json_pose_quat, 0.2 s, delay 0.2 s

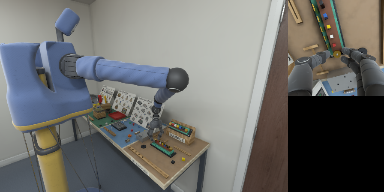R 575 -397 62, 0 0 -100, -94 34 0, 32, tips 0 -29 177, 15 26 178, -15 26 178. Base. Camera -179 -1102 720, 64 72 -26, 75 -67 -1
{"arm": {"position": [0.575, -0.397, 0.062], "rotation": [0.002, 0.575, -0.818, -0.001], "gripper": 0.032, "thumb": [0.000, -0.029, 0.177], "index": [0.015, 0.026, 0.178], "middle": [-0.015, 0.026, 0.178]}, "base": [0.000, 0.000, 0.000]}

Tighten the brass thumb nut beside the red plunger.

{"arm": {"position": [0.577, -0.396, 0.061], "rotation": [0.020, 0.752, -0.659, -0.019], "gripper": 0.030, "thumb": [0.000, -0.028, 0.177], "index": [0.015, 0.025, 0.178], "middle": [-0.015, 0.025, 0.178]}}
